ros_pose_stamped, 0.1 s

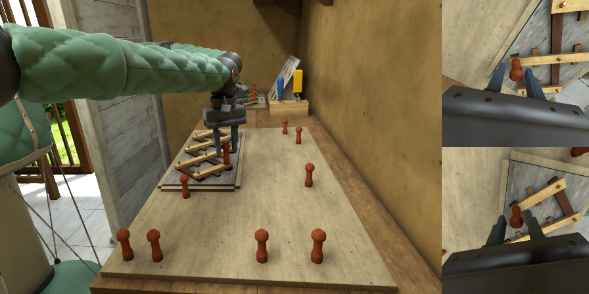R 798 108 96, 0 0 -100, -87 -50 0, 38. L 768 358 97, 0 0 -100, -87 -50 0, 38. Camera 969 -577 387, -24 89 -37, 97 24 -7
right_pose: {position: {x: 0.7984, y: 0.1081, z: 0.0960}, orientation: {x: 0.866, y: -0.500, z: -0.001, w: 0.002}}
right_gripper: {position: 0.0376}
left_pose: {position: {x: 0.7677, y: 0.3579, z: 0.0967}, orientation: {x: 0.865, y: -0.501, z: 0.001, w: 0.001}}
left_gripper: {position: 0.0376}

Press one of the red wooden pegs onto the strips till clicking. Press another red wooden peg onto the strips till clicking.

right_pose: {position: {x: 0.7971, y: 0.1080, z: 0.1002}, orientation: {x: 0.866, y: -0.500, z: 0.001, w: 0.001}}
left_pose: {position: {x: 0.7659, y: 0.3570, z: 0.1007}, orientation: {x: 0.865, y: -0.502, z: 0.002, w: 0.001}}
